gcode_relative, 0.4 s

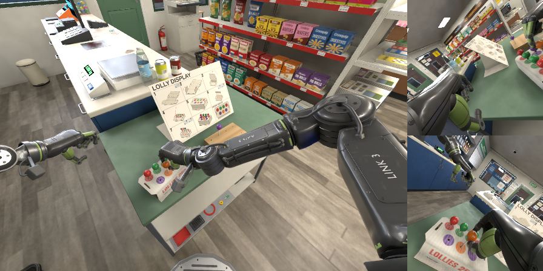R 430 146 896, 19 34 -92, 53 76 39, 10, tips 15 28 124, 15 62 125, 7 45 63, -10 43 56, -22 42 51. L 458 417 927, 33 -17 -93, -83 42 -37, 28, tips 16 -17 107, 16 -77 108, 6 -44 74, -10 -41 66, -22 -39 59. Base. Camera 103 5 1384, 69 2 -72, 2 -100 0

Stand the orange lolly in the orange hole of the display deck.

T1 G91 G1 X0.2 Y-0.5 Z-19.9 A0.7 B0.1 C0.0 S0.0
T1 M100 (thumb) -0.9 -0.6 -0.1
T1 M100 (index) -0.1 -1.1 -0.7
T2 G91 G1 X0.0 Y0.0 Z0.0 A0.0 B0.0 C0.0 S28.2
